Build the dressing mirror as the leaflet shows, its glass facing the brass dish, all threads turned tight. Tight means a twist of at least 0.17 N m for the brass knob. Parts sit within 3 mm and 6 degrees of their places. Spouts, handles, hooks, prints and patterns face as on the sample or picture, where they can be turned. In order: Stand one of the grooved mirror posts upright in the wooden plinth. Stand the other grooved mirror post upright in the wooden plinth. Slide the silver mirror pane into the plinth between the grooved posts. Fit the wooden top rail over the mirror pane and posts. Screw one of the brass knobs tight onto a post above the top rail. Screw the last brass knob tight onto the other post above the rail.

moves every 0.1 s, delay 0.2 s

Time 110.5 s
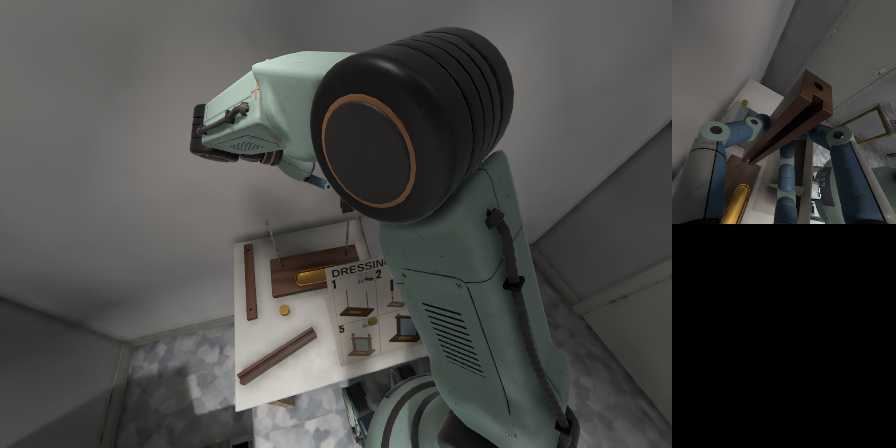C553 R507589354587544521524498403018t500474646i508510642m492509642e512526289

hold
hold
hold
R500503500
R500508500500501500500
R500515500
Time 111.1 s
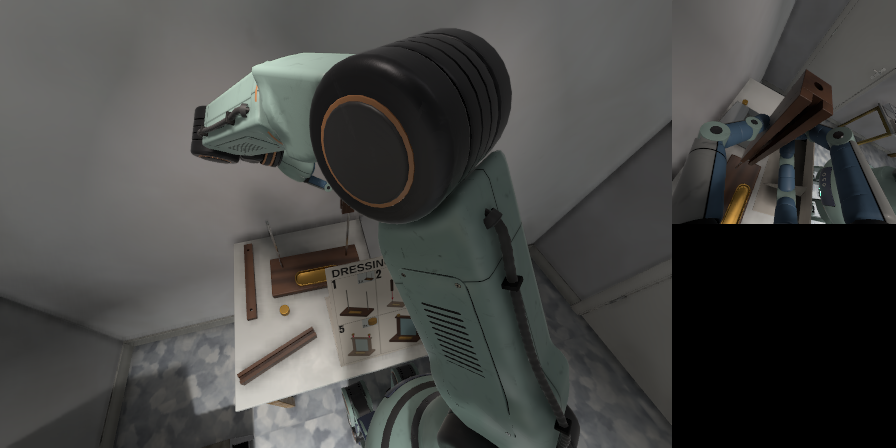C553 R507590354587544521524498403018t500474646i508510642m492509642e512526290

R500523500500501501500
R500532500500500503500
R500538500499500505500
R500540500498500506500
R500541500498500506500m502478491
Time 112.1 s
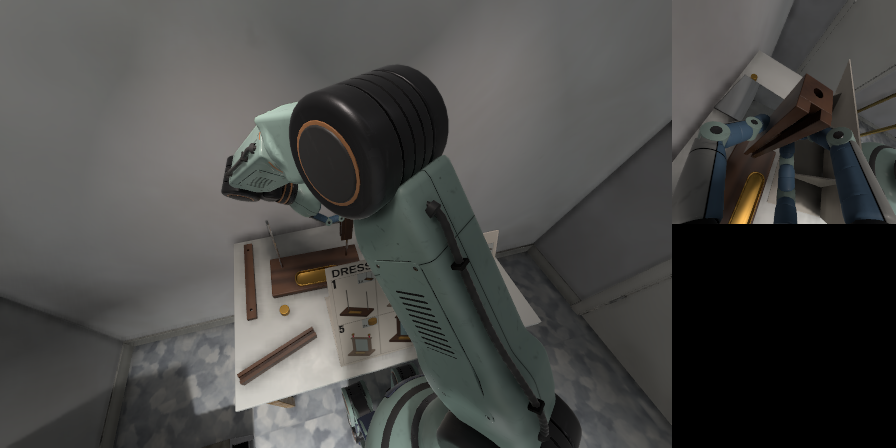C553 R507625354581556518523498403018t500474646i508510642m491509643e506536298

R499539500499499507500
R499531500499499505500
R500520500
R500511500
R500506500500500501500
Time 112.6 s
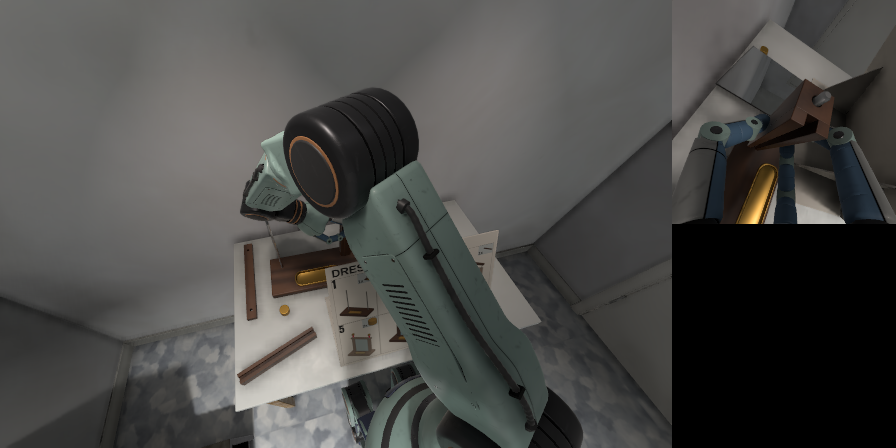C553 R507645354576563517524498403018t500474646i508510642m491509643e503542303

R499503500
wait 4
R500500500t500517492i501490498m501489496
Rt500499500i499500500m501500500
Rt500498500i502501500m498501500
Rt500497500i504502500m496502500
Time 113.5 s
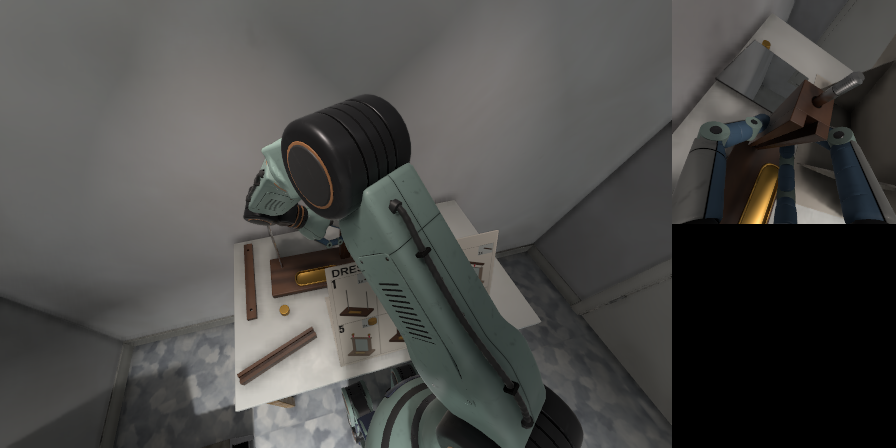C553 R507647354575564517523499403019t500473646i508510642m491510643e503543304

Rt500494500i512504502m487505501
Rt500493501i517505504m483506503
Rt500497501m487504503
Rt500502500i508502502
Ri503500501m497500501
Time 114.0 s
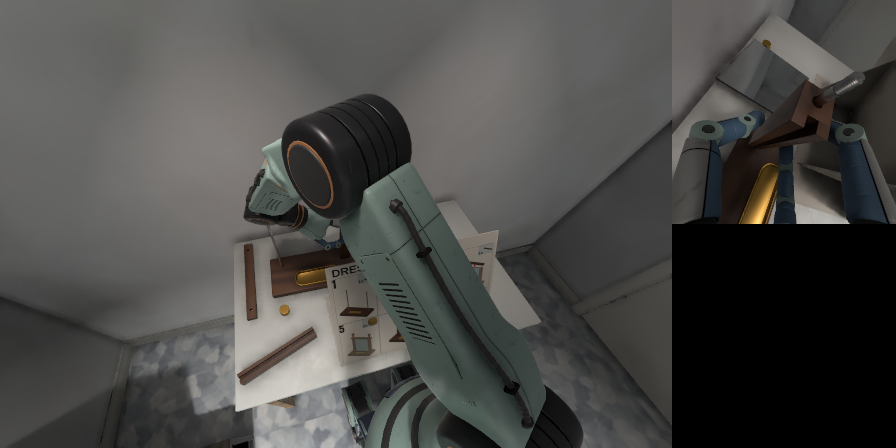C553 R507647354575564517524499403045t500465647i523515645m476516645e503543304

hold
Rt500501500
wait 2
R493494498501499501500t500497500i503502500m497501500
R484487496502497503500t500494500i506503500m494503500
R477480493504497505500
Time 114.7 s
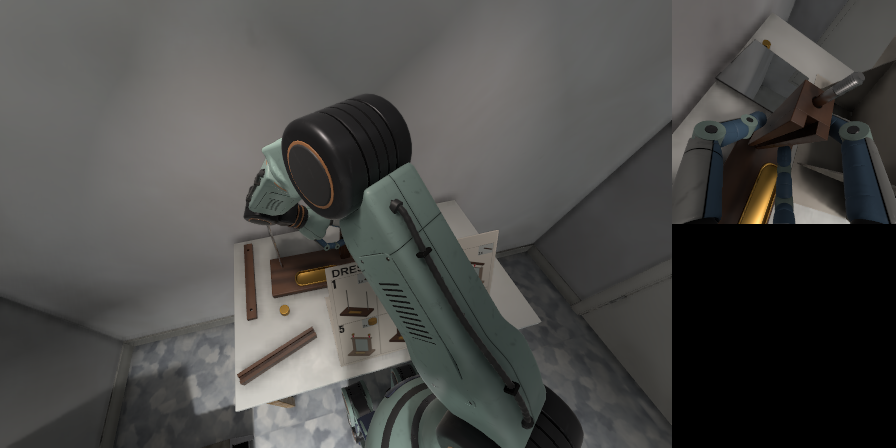C553 R506646354575564518524499403047t500468646i527516646m473516646e503542303

R473478491507498506500
R475488487510503507500i501501500
R479501483512509507500
R483509481513512507500
R486512481513513507500
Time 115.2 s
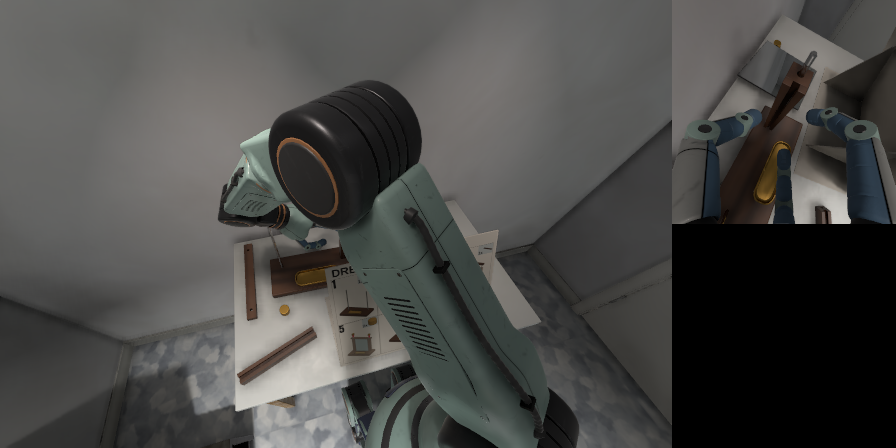C553 R493640348568569526520516403058t500463646i532519646m468519646e501536295

R488513481513513507500
R489513482512513506500
R489513482512514506500
R489512482512513506500
R488510482512513507500
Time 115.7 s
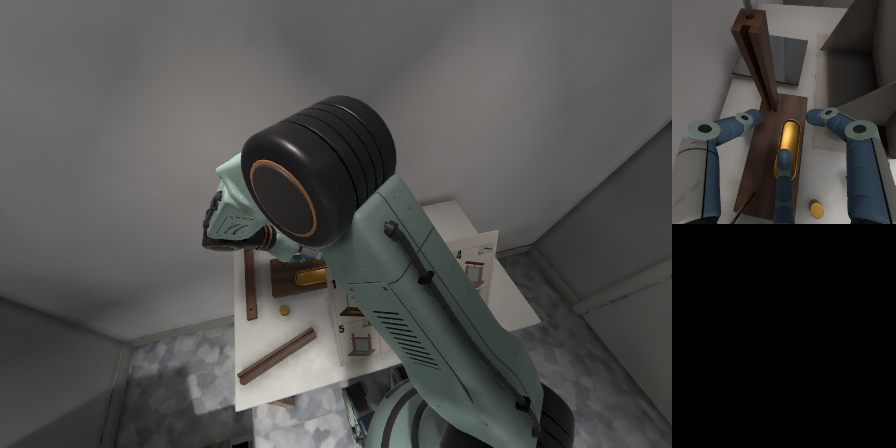C553 R487647338566570527494541409058t500463646i532519646m468519646e496539292

R488509482512513507500
R488509482512513507500
R489509482512514507500
R488508483512514507500
R488507484512513507500
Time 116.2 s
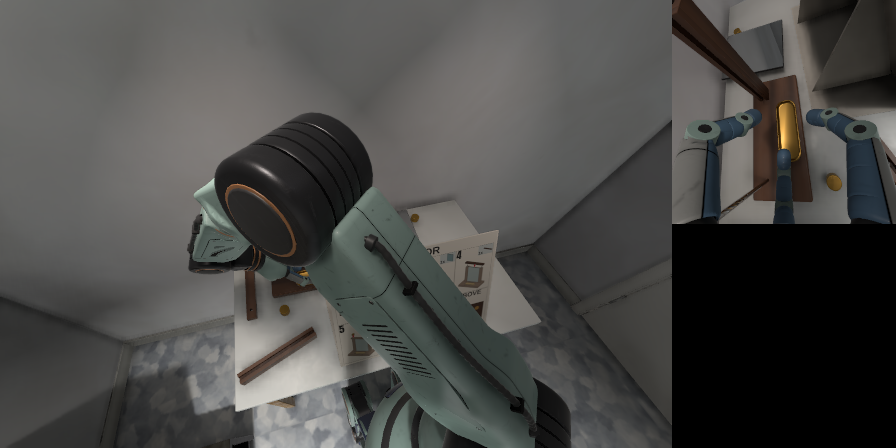C553 R480652327564572527464559428058t500463646i532519646m468519646e492540289

R488507483512513507500
R489506483512513508500
R489506483511513508500
R488506483511514508500
R488506483511514507500
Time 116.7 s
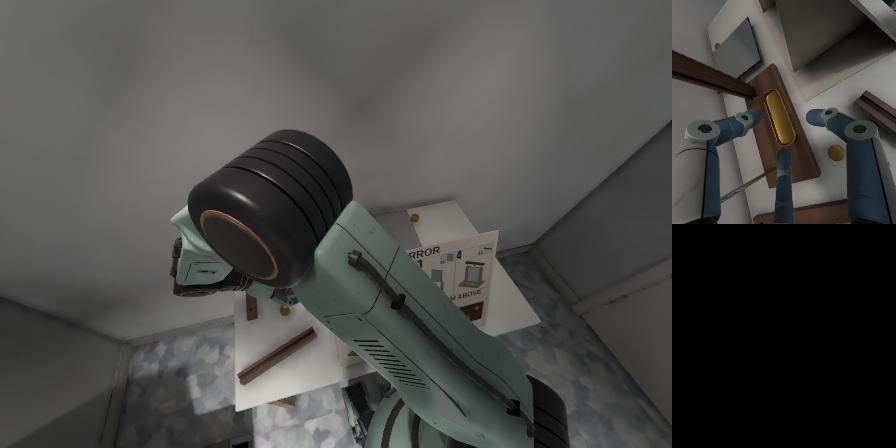C553 R473656318561574528441566454058t500463646i532519646m468519646e488542284

R489505484511514507500
R489505484511514508500
R489505483511514508500
R489504483511513508500
R488504483510513508500
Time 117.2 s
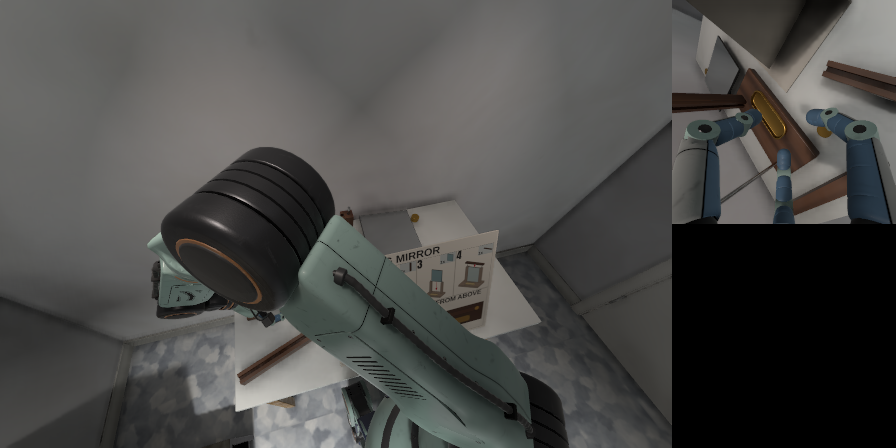C553 R468658310559576529425564483058t500463646i532519646m468519646e484543280

R489504483510514508500
R489504483510515508500
R489503482510514508500
R489503482510514508500
R489503482510514508500
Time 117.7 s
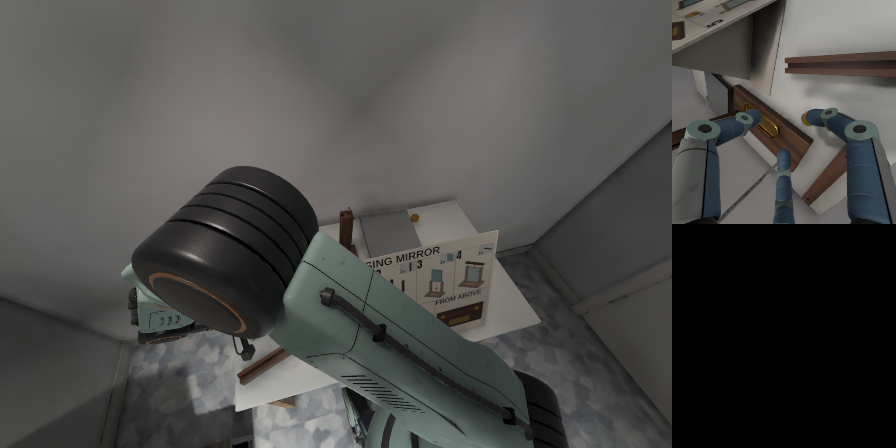C553 R461661299554578530416551518058t500463646i532519646m468519646e481544275

R489503482509515509500
R489502482509514509500
R489501482509514509500
R489501480509515509500
R489501480509515509500
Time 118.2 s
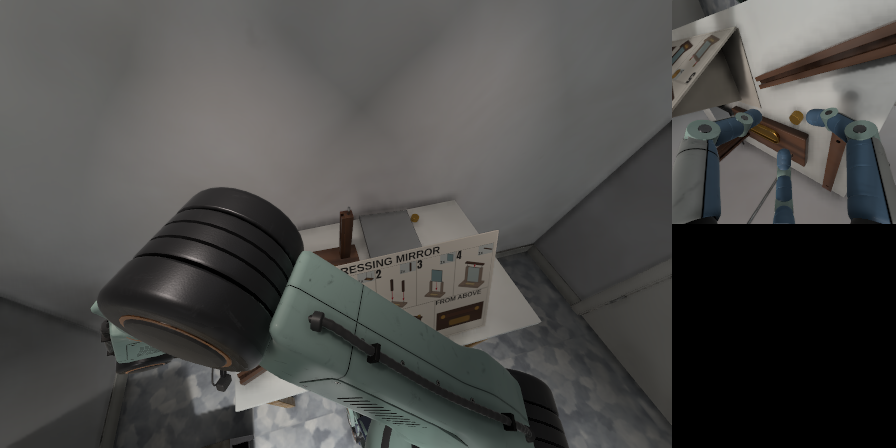C553 R455662290550581530419532549058t500463646i532519646m468519646e479544269

R489502480508515509500
R489503480508515508500
R491505480508515508500
R493509481508515507500
R497513486507516505500
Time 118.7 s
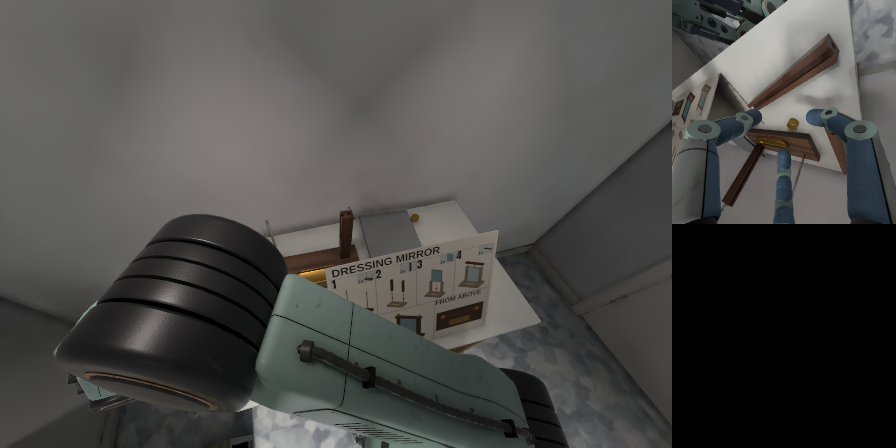C553 R450663280546583531431512571058t500463646i532519646m468519646e477544263

R500515493506515504500
R502511498504509502500
R501504500501503501500
hold
hold
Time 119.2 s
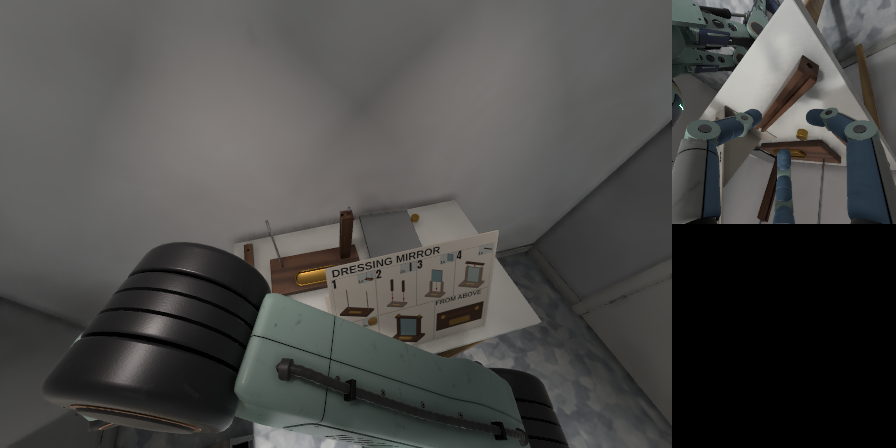C553 R449669276547583529446501584058t500463646i532519646m468519646e474548262

hold
R502507501
R505514502
R507518503500501500500
R506519504
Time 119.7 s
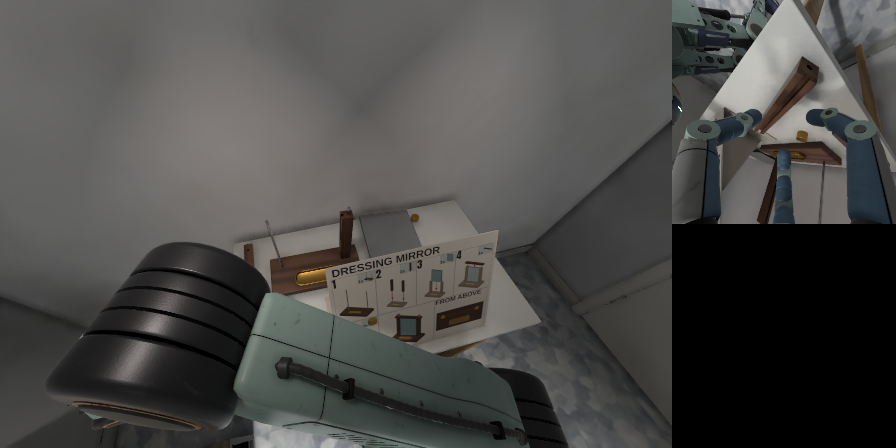C553 R450672276547583529446501584058t500463646i532519646m468519646e473550262

R506520504
R507519504
R506514503
R503509502t500506500i495497500m505497500
R501506501t500503500i497498500m503498500
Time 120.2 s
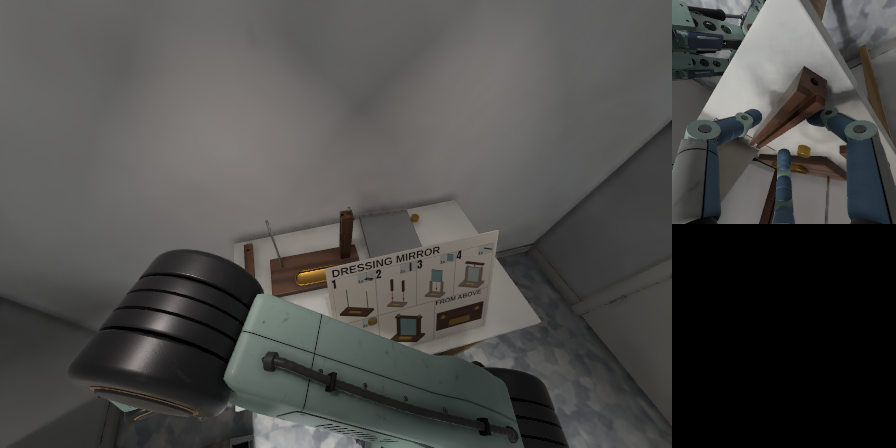C553 R454681278547583529447501585058t500463646i532519646m468519646e470555264

R500505500t500511497i485491496m515492496
R500505500t500505500i496498500m504498500
R500505500i498498501m503498501
R500504500t500498501i501501501m499500501
R501505500t500511496i488492495m515491494
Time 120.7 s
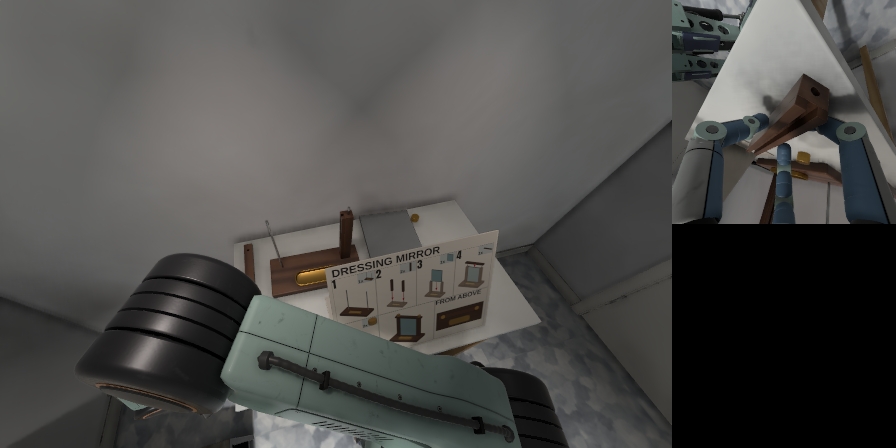C553 R454684279547583529447501585038t500472646i522513645m476514646e469557265

R501505500t500521491i477486487m526485485
Rt500520491i479487488m524486486
Rt500514495i492491495m506491496
Rt500517493i500490499m498491500
Rt500525488i492484492m506485494
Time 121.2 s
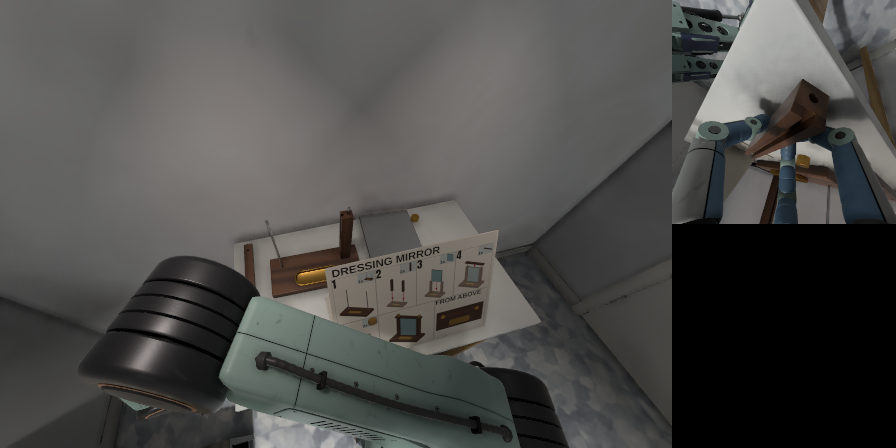C553 R454685279547583529447501585018t500474645i507510640m493510640e469558265

Rt500526487i490482490m508483492
Rt500529485i487480488m510481490
hold
Rt500527486i489480488m509481490
Rm508481490
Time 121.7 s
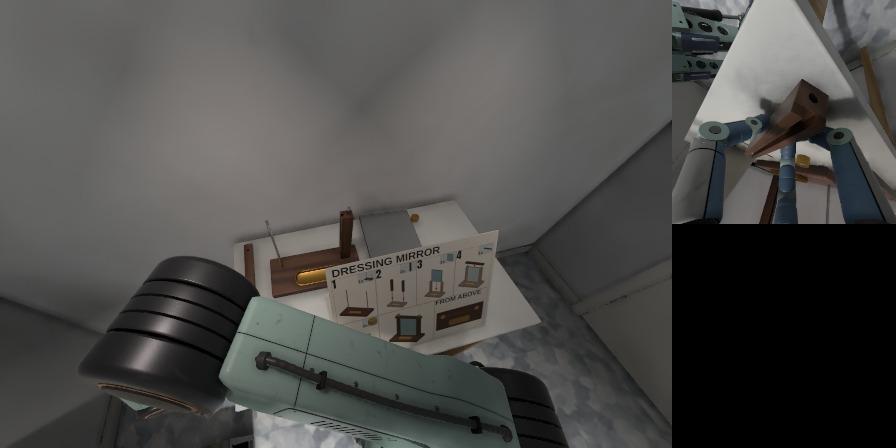C553 R454685279547583529447501585017t500475645i507510641m493510641e469558265

R501500500i490480488m507480491
R501497500
R500492500t500528486i491479489m506480492
R500482500t500523490i498482494m498483497
R500475500t500521491i502483496m495485498
R500472500t500523490i501482495m497484497
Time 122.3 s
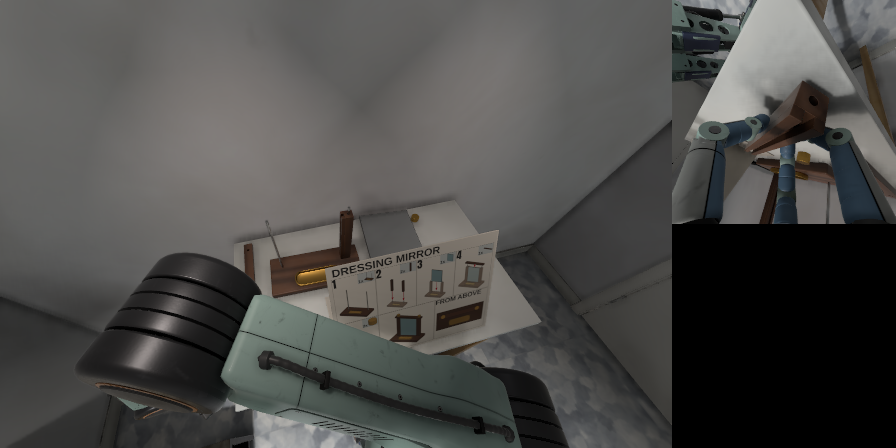C553 R454681279547584529447501585017t500474646i507509641m493509642e470555264

R500473500t500529485i498481493m500483495
R500480500t500532483i495480491m504481493
R500487500t500531483i494479490m505480491
R499494500t500530484i495478490m504480491
Rm503480492
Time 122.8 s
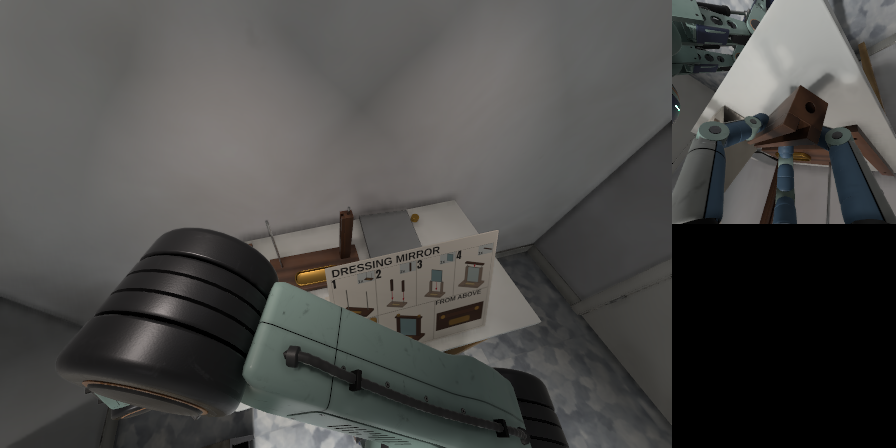C553 R454670278547584529447501585017t500473646i507508641m491508643e475546264

R500500500
Ri496478491m502480492
hold
hold
R500491505499500502500
R499482510498501506500
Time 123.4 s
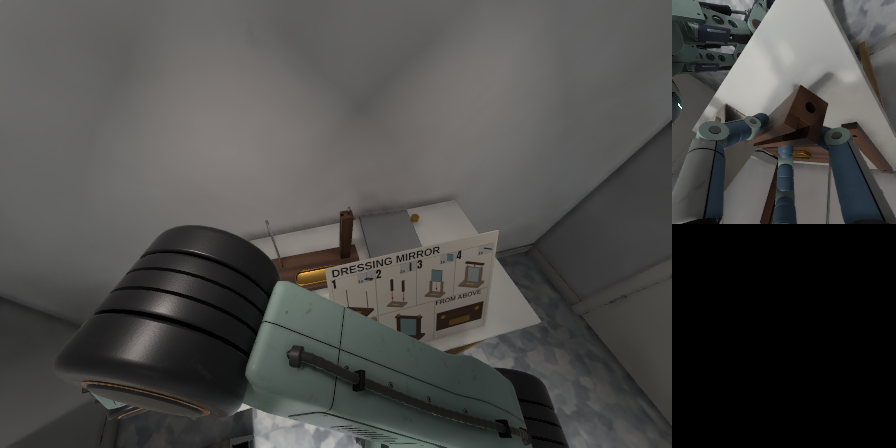C553 R454669278547584529447501585017t500473646i506508641m491507643e476546264

R499471516496502510500
R500463521494502513500
R500457525493502515500
R500456527493503516500t500531483i497478491
R500457527493503516500
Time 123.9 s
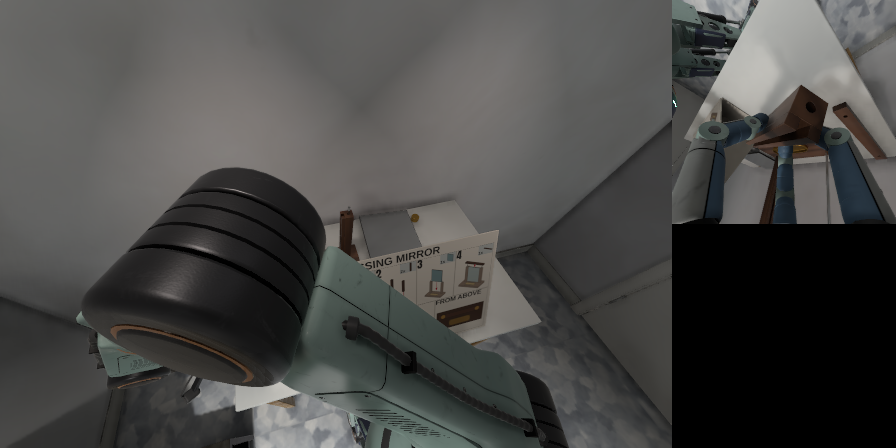C553 R453656286533592521449498586017t500473646i506508641m491507643e492530270

R500456527493503516500
R500458526493503516500
R501460526493503516500
R501460526493503516500
R500460527493503516500
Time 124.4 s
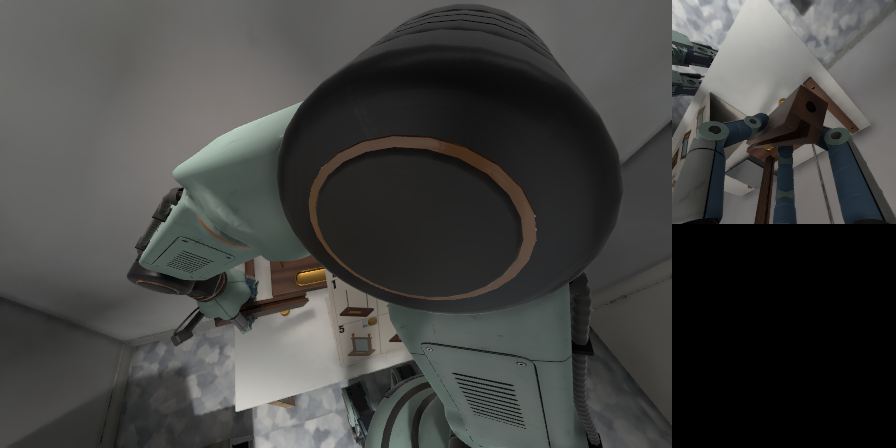C553 R452633300503600507455495589017t500473646i506508642m491507643e517516273

R501462527493503516500
R501462528493503516500
R501463528493503516500
R501463529493503517500
R502463530493503517500
